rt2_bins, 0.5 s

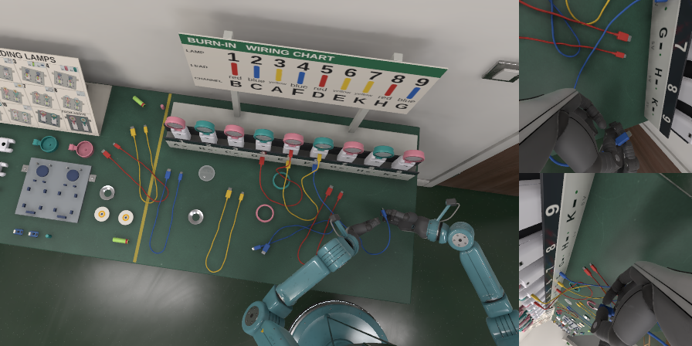R 529 53 129, 15 96 23, 5 22 -97, 1, tips 18 35 107, 18 58 108, 7 43 67. L 502 69 132, 59 -80 -7, -1 -10 100, 9, tips 17 -30 106, 18 -64 108, 6 -43 74. Base. Camera 291 400 1357, 24 3 -97, 14 -99 1

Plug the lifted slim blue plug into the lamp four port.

0 128 127 128 119 127 165 255 128 128 128 128 128 128 128 128 128 128 127 127 116 130 139 231 128 128 128 128 128 128 128 128 128 128 128 128
